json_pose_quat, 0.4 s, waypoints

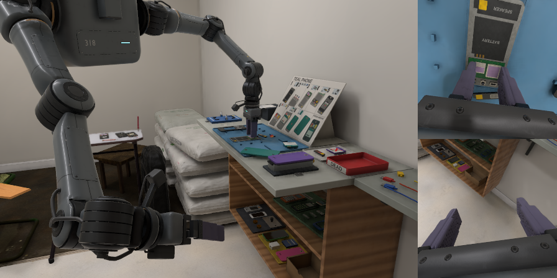R 592 -242 59, 14 84 -52, 92 8 37, 94. L 291 583 27, 0 0 -100, -76 65 0, 38. Base. Camera 918 -653 412, -55 78 -28, 82 57 -3
{"right": {"position": [0.592, -0.242, 0.059], "rotation": [0.224, -0.521, -0.700, -0.433], "gripper": 0.094}, "left": {"position": [0.291, 0.583, 0.027], "rotation": [0.000, -0.418, 0.908, 0.000], "gripper": 0.038}, "base": [0.000, 0.000, 0.000]}

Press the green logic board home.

{"right": {"position": [0.592, -0.242, 0.060]}, "left": {"position": [0.291, 0.583, 0.021], "rotation": [0.000, -0.418, 0.908, 0.001], "gripper": 0.014}}
